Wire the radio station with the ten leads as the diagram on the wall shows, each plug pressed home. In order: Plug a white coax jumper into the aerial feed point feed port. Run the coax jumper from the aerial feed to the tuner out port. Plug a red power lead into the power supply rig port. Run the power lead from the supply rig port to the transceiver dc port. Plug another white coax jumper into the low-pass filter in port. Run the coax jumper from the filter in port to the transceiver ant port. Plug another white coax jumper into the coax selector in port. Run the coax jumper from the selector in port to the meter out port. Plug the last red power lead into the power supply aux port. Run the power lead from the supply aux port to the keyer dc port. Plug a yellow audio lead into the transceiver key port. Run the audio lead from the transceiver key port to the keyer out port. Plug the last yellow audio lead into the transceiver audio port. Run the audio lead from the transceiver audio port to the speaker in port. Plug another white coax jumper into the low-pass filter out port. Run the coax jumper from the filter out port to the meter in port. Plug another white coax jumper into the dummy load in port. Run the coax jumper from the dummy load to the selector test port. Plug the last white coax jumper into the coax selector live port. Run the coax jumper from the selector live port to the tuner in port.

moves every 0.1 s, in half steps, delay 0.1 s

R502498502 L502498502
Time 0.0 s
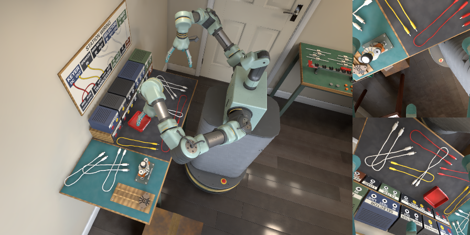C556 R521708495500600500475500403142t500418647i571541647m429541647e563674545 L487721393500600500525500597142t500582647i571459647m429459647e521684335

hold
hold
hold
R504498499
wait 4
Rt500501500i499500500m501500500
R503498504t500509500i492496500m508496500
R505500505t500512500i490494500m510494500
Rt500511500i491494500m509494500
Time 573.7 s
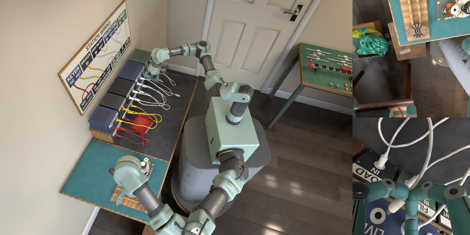C556 R474772515474596509481504402000t500487632i503502633m493505632e559714525 L472720307500600500497500600142t500582647i571459647m429459647e521684261

hold
hold
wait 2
R501496502
R502494504
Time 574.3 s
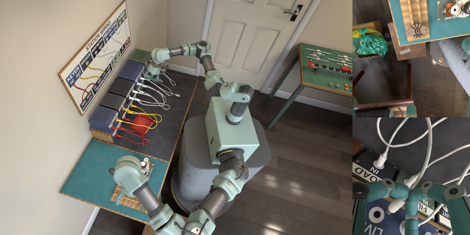C556 R475772515474596509481504402000t500488632i503502633m493504632e559714525 L472720307500600500497500600142t500582647i571459647m429459647e521684261

R501492506
R500490509
R498490510
R498490510
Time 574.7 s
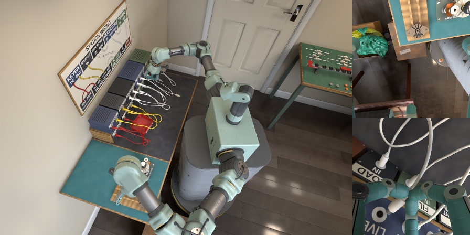C556 R474771516474596508481504402000t500488632i503502633m493504632e559714525 L472720307500600500497500600142t500582647i571459647m429459647e521684261

R498490510
R500490509
R496494506
R495496503
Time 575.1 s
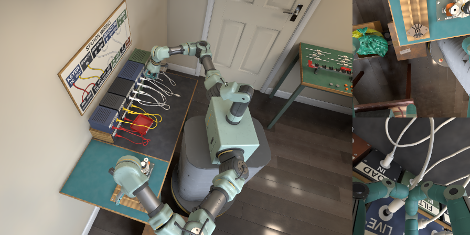C556 R474770518474596508481504402000t500488632i503502633m493504632e559714525 L472720307500600500497500600142t500582647i571459647m429459647e521684261

R492500502
R491502500i482490484
R492502497
R492502497
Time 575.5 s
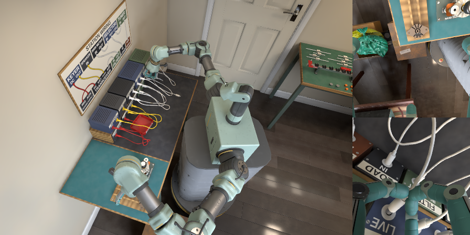C556 R472771518474596508481504402000t500488632i503501633m493504632e557713525 L472720307500600500497500600142t500582647i571459647m429459647e521684261

R493498499t500513491i481490483m515491486
R491496500t500514490i480489481m517490484
R496490500t500513491i481490483m515491486
R496484502t500514490i479488481m517490484
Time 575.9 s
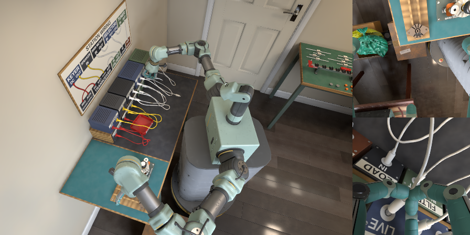C556 R471771518474596509481504402000t500489632i503501633m493504632e556713524 L472720307500600500497500600142t500582647i571459647m429459647e521684261

R497480504t500515488i478487477m519489481
R498480505499502503500t500516488i477487476m520488480
R497484504504504512500
R497488504506506521500
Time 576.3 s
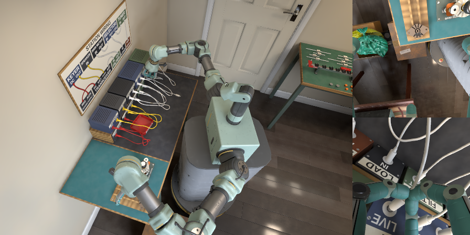C556 R471769519472596509481503402000t500489632i503501633m494505632e557713525 L472720307500600500497500600142t500582647i571459647m429459647e521684261

R499492503508506529500
R497492504506506535500
R495494503506506530500
R490494503505504522500
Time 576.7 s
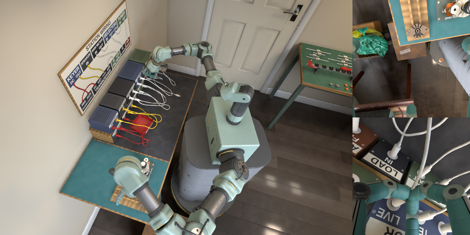C556 R471768519457589514477504403000t500490632i502501632m495504632e565718526 L473720307500600500497500600142t500582647i571459647m429459647e521684261

R487492502t500516488
R486492503t500514490i480489481m516489483
R502496499500500500500t500511492i482491485m513491487
R504496498500500500500t500509494i485492489m510493491
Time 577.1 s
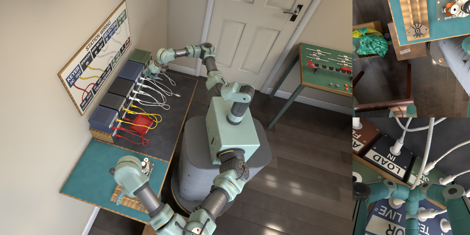C556 R470768519453587515476504403000t500489632i502500632m495504632e566718526 L472720307500600500497500600142t500582647i571459647m429459647e521684261

Rt500507495i488494492m507495493
Rt500504497i492496495m504497496
Rt500504498i493497496m503497497
Ri494497496
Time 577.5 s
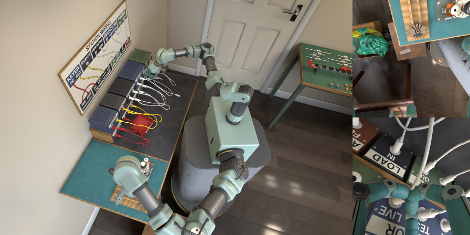C556 R470768519454587515476504403000t500488633i501501633m494504633e566719526 L472720307500600500497500600142t500582647i571459647m429459647e521684261

hold
R502494499501500502500t500504498i495497496m503497497
Rt500500498i502501498m498500498
R504494498t500494499i511506499m492503499
